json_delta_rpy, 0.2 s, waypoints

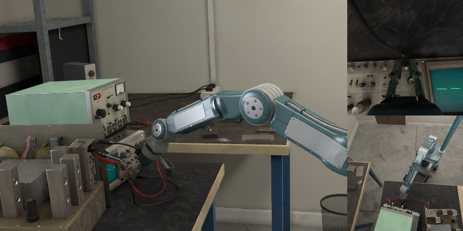R 805 50 894, 58 16 -80, -25 97 1, 12. Base. Camera -292 1117 1476, 63 -74 -25, -77 -64 -6

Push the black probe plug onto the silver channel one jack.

{"arm": {"position": {"x": 10.8, "y": 2.6, "z": 1.1}, "rotation": {"roll": 0.1, "pitch": -1.0, "yaw": -0.1}, "grip": 0.00}, "base": {"forward": 0.4, "left": 0.2, "turn_left": 0.0}}
